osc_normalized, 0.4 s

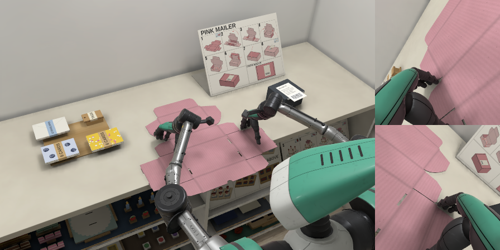R 694 -192 823, -13 0 -99, 99 -1 -13, 96, tips 15 -11 123, 21 104 125, 4 106 125, -12 105 122, -28 104 103. L 766 130 819, -5 26 -96, -100 0 6, 96, tips 15 11 123, 21 -97 126, 4 -106 125, -13 -106 122, -28 -104 103. Base. Camera -242 546 1890, 67 -33 -66, -42 -91 2

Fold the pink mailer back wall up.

[-0.135, 0.192, 0.179, 0.010, -0.184, 0.091, -0.30, 0.001, 0.104, 0.002, -0.001, -0.108, 0.002, 0.000, -0.108, 0.004, 0.000, -0.108, 0.000, 0.006, -0.065, 0.030, -0.004, 0.108, 0.164, -0.145, 0.015, -0.002, -0.76, 0.001, -0.057, 0.013, -0.001, 0.016, 0.000, 0.000, 0.012, 0.006, 0.001, 0.020, 0.000, 0.000, 0.014, 0.008, 0.002, 0.001, 0.001]
